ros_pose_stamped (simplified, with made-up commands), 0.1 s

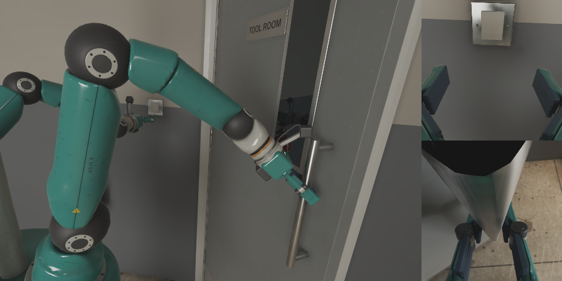R 194 -674 1140, -3 -77 -64, -100 4 0, 21. L 696 -50 1174, 100 1 1, 1 -100 0, 96. Camera -288 -503 1400, 94 12 -30, 15 -99 5
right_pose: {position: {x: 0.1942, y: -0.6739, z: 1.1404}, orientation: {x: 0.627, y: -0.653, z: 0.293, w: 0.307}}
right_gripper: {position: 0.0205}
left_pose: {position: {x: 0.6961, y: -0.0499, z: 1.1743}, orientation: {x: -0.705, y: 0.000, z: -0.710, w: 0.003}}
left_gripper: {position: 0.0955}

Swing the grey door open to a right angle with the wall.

right_pose: {position: {x: 0.1744, y: -0.6246, z: 1.1403}, orientation: {x: 0.586, y: -0.692, z: 0.273, w: 0.320}}
right_gripper: {position: 0.0000}
left_pose: {position: {x: 0.6965, y: -0.0495, z: 1.1739}, orientation: {x: -0.705, y: 0.000, z: -0.709, w: 0.003}}
